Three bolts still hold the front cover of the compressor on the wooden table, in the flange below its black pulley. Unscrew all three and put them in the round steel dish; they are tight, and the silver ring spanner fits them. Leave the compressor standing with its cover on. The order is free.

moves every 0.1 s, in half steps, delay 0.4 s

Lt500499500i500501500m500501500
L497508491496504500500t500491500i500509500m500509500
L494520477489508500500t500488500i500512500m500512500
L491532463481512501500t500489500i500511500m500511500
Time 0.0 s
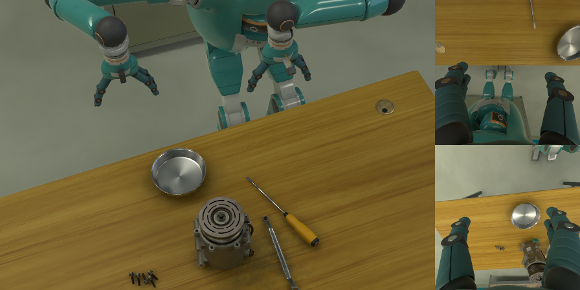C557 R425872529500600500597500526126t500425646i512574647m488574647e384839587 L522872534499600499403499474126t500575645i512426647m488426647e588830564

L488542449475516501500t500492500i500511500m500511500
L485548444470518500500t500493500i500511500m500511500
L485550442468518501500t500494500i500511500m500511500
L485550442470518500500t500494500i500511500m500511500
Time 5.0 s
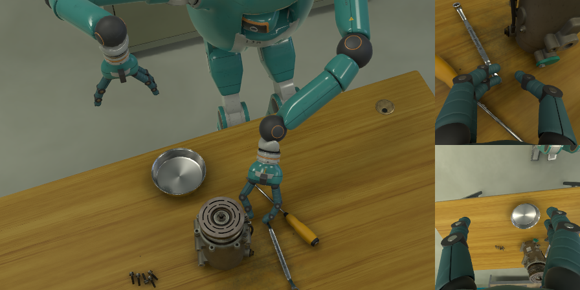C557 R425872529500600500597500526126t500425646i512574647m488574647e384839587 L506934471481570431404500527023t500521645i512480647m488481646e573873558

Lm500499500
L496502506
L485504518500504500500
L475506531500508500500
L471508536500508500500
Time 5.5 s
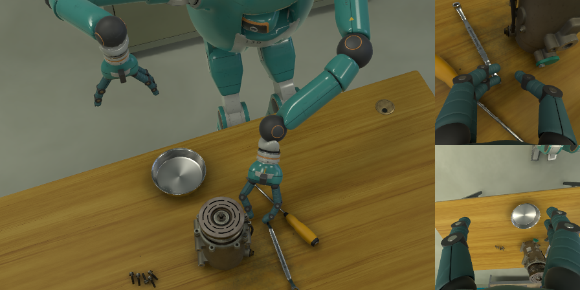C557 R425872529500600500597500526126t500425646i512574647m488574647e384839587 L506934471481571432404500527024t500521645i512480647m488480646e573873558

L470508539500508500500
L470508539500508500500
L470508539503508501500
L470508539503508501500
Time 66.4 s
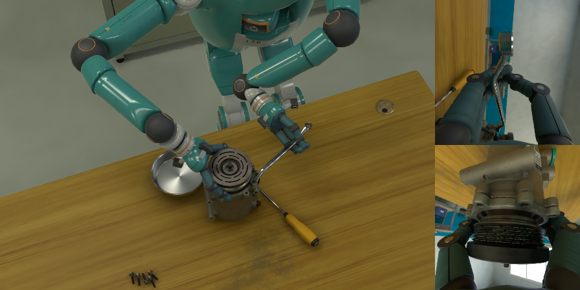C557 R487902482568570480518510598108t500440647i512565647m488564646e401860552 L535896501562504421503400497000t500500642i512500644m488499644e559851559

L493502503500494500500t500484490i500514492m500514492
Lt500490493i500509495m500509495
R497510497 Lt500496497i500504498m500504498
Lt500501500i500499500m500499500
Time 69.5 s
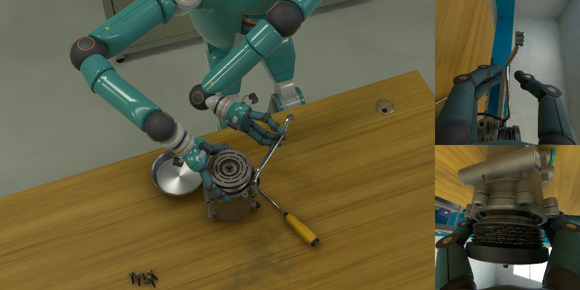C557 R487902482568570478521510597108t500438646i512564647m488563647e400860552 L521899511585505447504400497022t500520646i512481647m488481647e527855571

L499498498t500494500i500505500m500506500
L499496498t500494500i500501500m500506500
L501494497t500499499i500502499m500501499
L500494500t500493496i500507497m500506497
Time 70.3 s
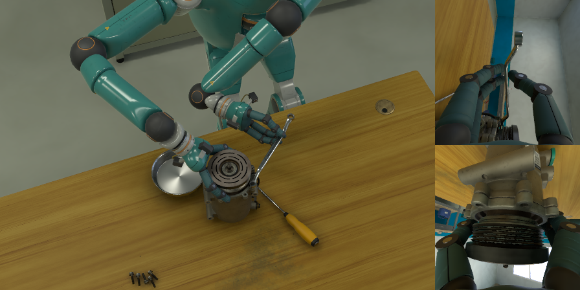C557 R487902482568570478521510597108t500438646i512564647m488563647e400860552 L521898511584505447504400497004t500510646i512488647m488489647e527854572

hold
L499500498496500501500
L500500500493500505500
L500500500491500505500
L500498500489500506500
L501498502489500506500e497492503
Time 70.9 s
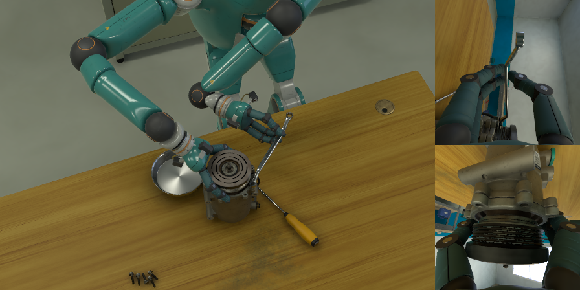C557 R487902482568570478521510597108t500438646i512564647m488563647e400860552 L521897511584505447504400497001t500508645i512490646m488490647e527853571

L503494501491498505500
L500492500498498501500i500511495m500515493
L500488500505500496500
L500482500509500495500
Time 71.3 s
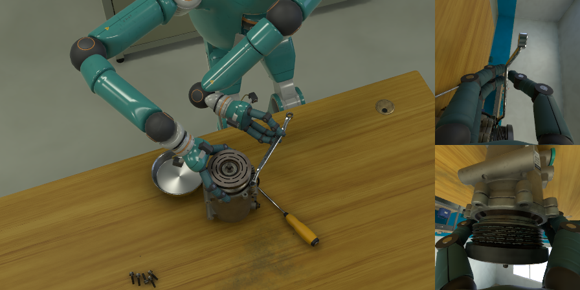C557 R487902482568570478521510597108t500438646i512564647m488563647e400860552 L521897511584505446508400504001t500508645i512491646m488490647e527853571

L499482498511500494500
L499488498
hold
hold
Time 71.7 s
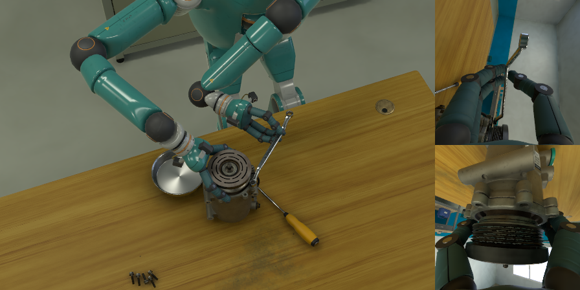C557 R487902482568570478521510597108t500438646i512564647m488563647e401860552 L521895512584504446508400505001t500508645i512491646m488489647e527851572

hold
R500500500500500500500
hold
hold
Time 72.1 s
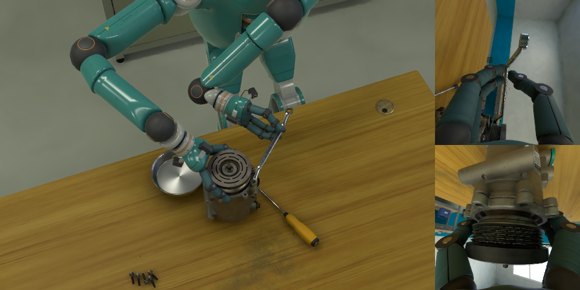C557 R487902482568570478521510597108t500438646i512564647m488563647e400860552 L521893511585504447506400501001t500508645i512491646m488489647e527849572

hold
Rt500520501i500492501m500473502 L512498493500508500500
Rt500503500i500499500m500496501 L525498486500518500500
Rt500499500i500501500m500501500 L538496482500526500500
Rt500498500i500503500m500503500 L543496478501532497500
Rt500497500i500504500m500503500 L547496476501536497500
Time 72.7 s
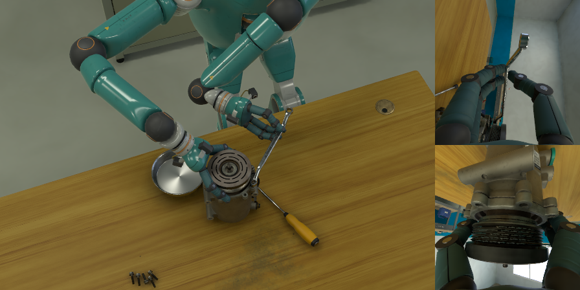C557 R487902482568570478521510597108t500438646i512564647m488562647e400859552 L521893511584504446506400501001t500508645i512491646m488489647e527849572

R500502500t500493500i500506500m500506500 L549498476502536499500
R496508501503498503500t500490500i500506500m500507500 L549496476502534499500m500516493
R492512501508494504500t500491499i500503500m500505500 L549496476502534499500
R492512501507492502500t500494499 L549496476500534500500
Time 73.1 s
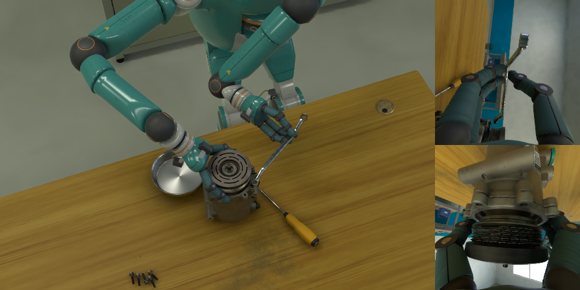C557 R487901482568570478521510597114t500435646i512566647m488565647e400859552 L529892506571504429504400499001t500508645i512491646m488489647e536839569

R492510501505494502500 L549496476500534500500e578474492
Rt500501500 L542496474502536499500e591480492
Ri500498500 L534498472502536499500e592490494
R496504501t500506503i500496502m500497501 L520498469500536500500e584498497
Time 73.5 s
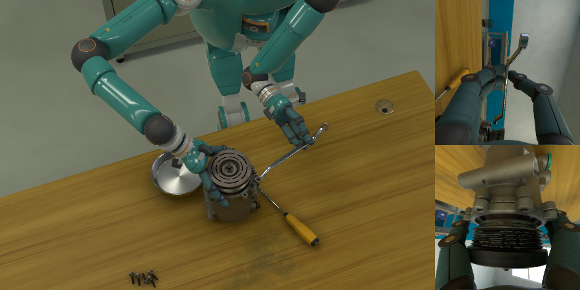C557 R486903482567572482518507598126t500424645i512573647m488573646e401860552 L539891500549504413503400497001t500508645i512491646m488489647e549829567

Rt500509504i500493503m500494502 L508500465500536500500e576506497
Rt500511504i500492503m500493502 L499498464500536500500e575510500
R498504501t500511504 L495500463500536500500e573516501
Rt500511504i500491503m500496501 L492500462500536500500e572520503
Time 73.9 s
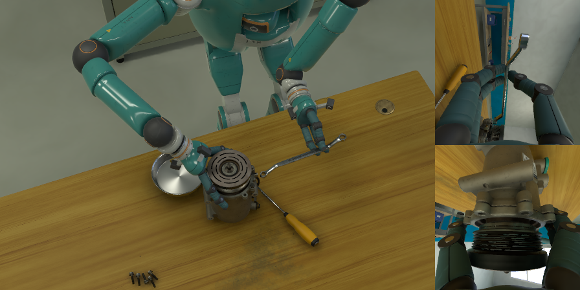C557 R485903482567573484516506598126t500423644i512574646m488572646e402861551 L547891495524505403501400495001t500508645i512491646m488489647e567824566

Rt500510504i500493503m500498501 L492498462498536501500e570522506
Rt500508503i500494502m500500501 L491500463498538501500e569528507
Rt500507503i500495502m500501500 L492498460498538501500e567534507
Rt500508503 L492498460500536500500e563538509
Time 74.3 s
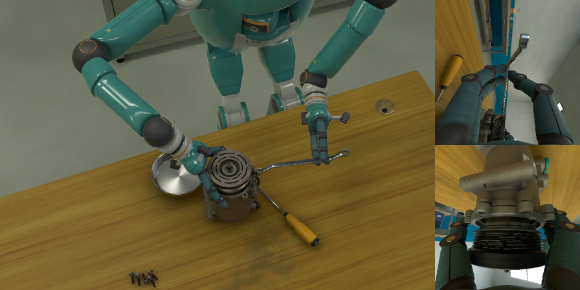C557 R485903482567572484517506598126t500424645i512572647m488566648e402861551 L546891487498505400500400495001t500508645i512491646m488489647e584826565

Rt500509504i500493503m500499500 L493498464501534502500e559542510
Rt500510504i500492503m500498500 L495498470501528502500t500485493m500517492e541536506
L498498477500520500500e520524501
Rt500511503i500490503 L498498488500512500500e508514499
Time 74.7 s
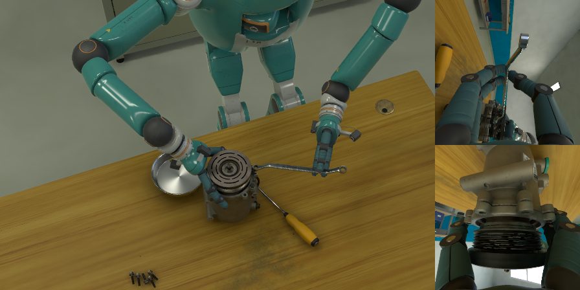C557 R485903482567572484517506598126t500424645i512573646m488566649e402861551 L544891478471504404499400496001t500508645i512491646m488489647e599832567

Rt500511504m500498501 Le499504498
Ri500492503
Rt500508503i500494502m500499500 L497498499
Rt500507503i500496502m500501500 L497500499
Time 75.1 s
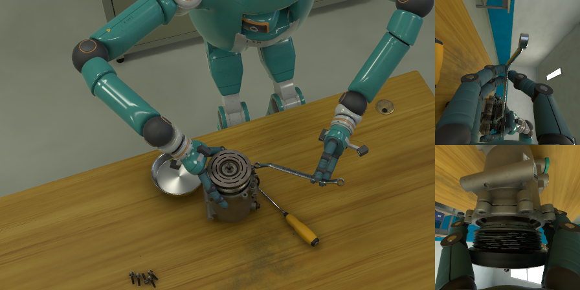C557 R485903482567572484517506598126t500424645i512573647m488565649e402860551 L543891473454505411497400496001t500508645i512491646m488490647e607839568

Ri500495502 L486506497498502501500
L477512496498504501500
Rt500508503i500493503 L482516496
Rt500510503i500491503m500498500 L493516498501502502500
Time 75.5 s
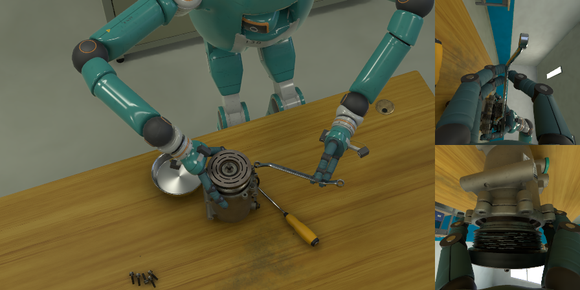C557 R485903482567572484517506598126t500424645i512572647m488565649e402861551 L543891473453505412498400496001t500508645i512491646m488490647e607840568

Rt500511504i500490503m500497500 L500518500
Rt500511504 L500518500
Rt500510504i500493503 L498510501
Rt500508503i500495502m500501500 L498504501
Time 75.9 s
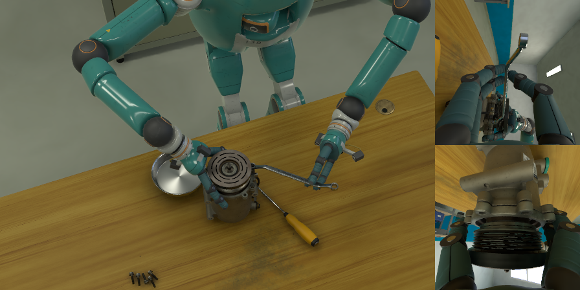C557 R485903482567572484517506598126t500424645i512573646m488566649e402861551 L540894472451504413498400497001t500508645i512491646m488490646e605842566

Rt500506503i500496502m500502500
Rt500505502i500496502m500503500
L500500500499500498500
Rt500508503i500493502m500499500
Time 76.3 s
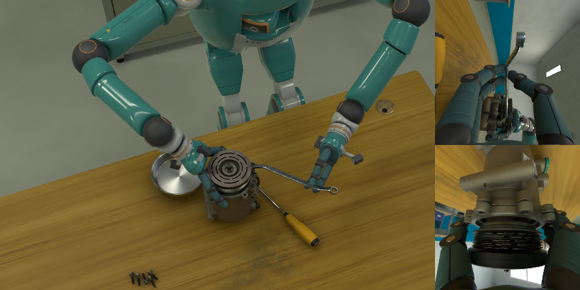C557 R485903482567572484517506598126t500424645i512572647m488565648e402861551 L540897472451504413499400497001t500508645i512490646m488490646e606845566

Rt500512504i500489503m500494501
Rt500513504i500488503 L498500501
Rt500512504i500491503
Rt500509503i500494502m500499500 L496500501
Rt500506503i500497502m500501500
Rt500504502i500497502m500503500 L496500501
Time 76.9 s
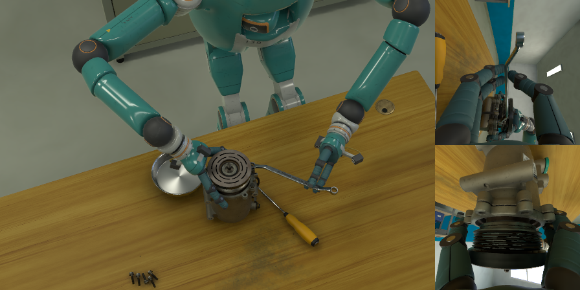C557 R485903482567572484517506598126t500424645i512572647m488566649e402861551 L540897472451504413498400497001t500508645i512490646m488491646e606845566

Ri500498501m500503499 L494500502
R500500500500500500500i500495502 L500500500
Rt500509503i500492503m500498500
hold
Ri500491503
hold
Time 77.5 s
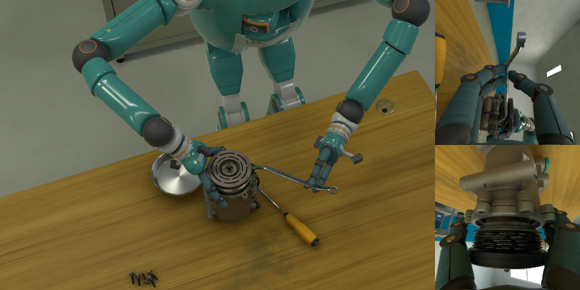C557 R485903482567573484517506598126t500423645i512573646m488567648e402861551 L539897473451504413498400497001t500508645i512490646m488490646e605845566

hold
Rt500506502i500494502 L497498499499500496500
Rt500515505i500487504m500493502 L497496499497500491500t500477487i500517492m500521488
Rt500528506i500477505m500483503 Lt500473483i500521490m500525486
Rt500538507i500469506m500475504 Lt500472483
Rm500476503 L500500500502500506500i500522489m500525486
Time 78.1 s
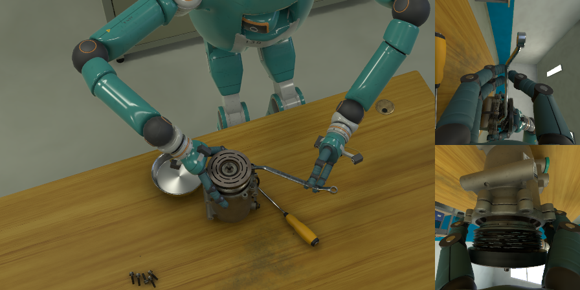C557 R485903482567573484517507598126t500425645i512572647m488566648e402861551 L540897472451504413497400497001t500508645i512490646m488490646e606845566

Rt500536504i500472504m500475502 L500500500503500509500t500473483
Ri500474503m500474501 L499502498
Ri500475503m500473501
hold
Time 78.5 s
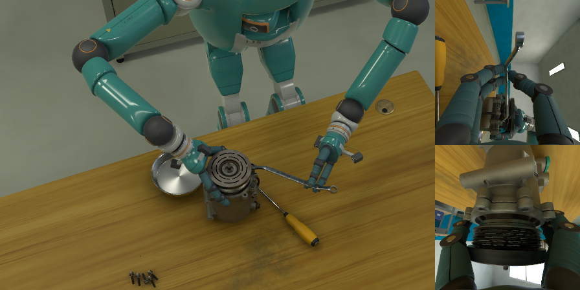C557 R486902482567572484515508598113t500434648i512564648m488561650e402861551 L539896472451504413494400498000t500508645i512490646m488491646e605844566

hold
Lt500479488i500516493m500520490
L499502498t500492497i500506498m500507497
L499504498t500501500i500499500m500499500
L499506498t500502500i500498500m500498500
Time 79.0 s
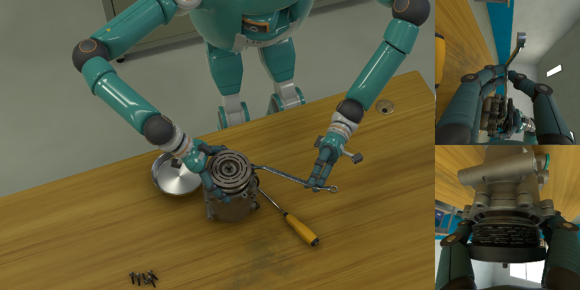C557 R486902482568572484516507598109t500435648i512561649m488561649e402860551 L540896472451504413498400497000t500508645i512491646m488491646e605845566

L493508492503496501500t500503500i500497500m500497500
L486508486503492501500t500504499i500497499m500497499
L486504484503492501500t500506500i500495500m500495500
Ri500478503m500473502 L487502483i500495500
L491500488i500497500
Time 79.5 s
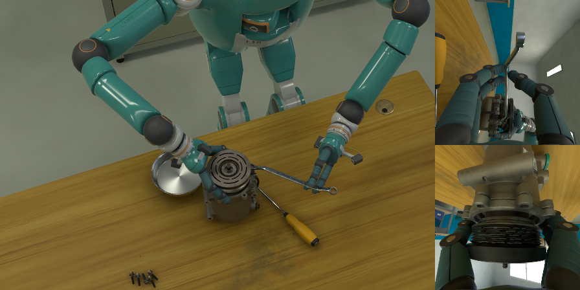C557 R486902482568572484516507598109t500435648i512561649m488561649e402860551 L539897472451504413498400497005t500510645i512488647m488488647e605846565

Lt500502500i500501500m500500501
Li500501500m500501500
Lm500501500
Lt500496500i500504500m500505500
